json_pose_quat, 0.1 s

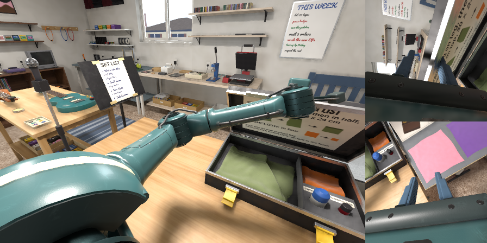R 444 -243 1070, 67 1 -75, 0 -100 -2, 36. L 703 227 1161, 93 30 -21, -20 -7 -98, 47. Base. Head 50 28. Camera 88 70 1338, 57 68 -47, 77 -64 0
{"right": {"position": [0.444, -0.243, 1.070], "rotation": [0.008, -0.934, 0.004, -0.357], "gripper": 0.036}, "left": {"position": [0.703, 0.227, 1.161], "rotation": [0.507, -0.631, 0.455, -0.371], "gripper": 0.047}, "base": [0.000, 0.000, 0.000], "head": [0.872, 0.488]}

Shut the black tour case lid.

{"right": {"position": [0.443, -0.243, 1.071]}, "left": {"position": [0.711, 0.200, 1.162], "rotation": [0.499, -0.621, 0.469, -0.382], "gripper": 0.046}, "base": [0.000, -0.001, 0.034], "head": [0.870, 0.488]}
